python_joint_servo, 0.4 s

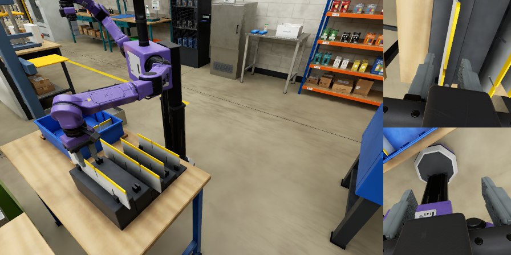R joints 160 39 64 90 21 -146 107, 378 -193 545, 0 0 -100, 0 -100 0, 94. L joints 105 60 77 48 -45 -117 -44, 554 582 249, 0 0 -100, -95 -32 0, 36. Torso joints 769. Base. Camera 547 1238 763, -46 -68 -57, -83 56 -1
right.servo_j([2.790, 0.681, 1.109, 1.574, 0.358, -2.548, 1.872])
right.gripper.move(0.094)
left.servo_j([1.839, 1.043, 1.341, 0.837, -0.785, -2.050, -0.776])
left.gripper.move(0.036)
torso.move(0.769)
base.move(0.000, 0.000, 0.000)

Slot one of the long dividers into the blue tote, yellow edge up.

left.servo_j([1.790, 1.069, 1.321, 0.885, -0.828, -1.936, -0.816])
